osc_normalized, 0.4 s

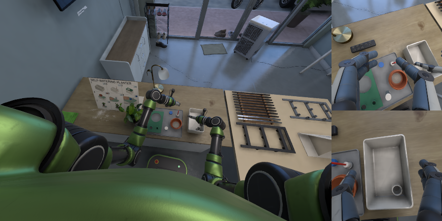R 518 -180 116, 51 4 -86, 2 -100 -3, 126, tips 0 -78 143, 12 77 144, -12 78 144. L 560 40 242, 57 -24 -79, -37 -93 1, 40, tips 0 29 145, 12 -28 146, -12 -28 146. Base. Head 11 62. Camera 96 12 955, 46 9 -88, 19 -98 0

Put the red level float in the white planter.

[0.302, -0.168, 0.260, -0.035, -0.085, -0.023, -1.00, 0.000, 0.020, 0.010, 0.000, -0.014, 0.009, 0.000, -0.026, 0.009, -0.017, -0.131, -0.274, -0.194, -0.328, -0.126, 0.36, 0.000, 0.000, 0.000, 0.000, 0.000, 0.000, 0.000, 0.000, 0.000, 0.000, 0.000, 0.000, 0.000, 0.000]
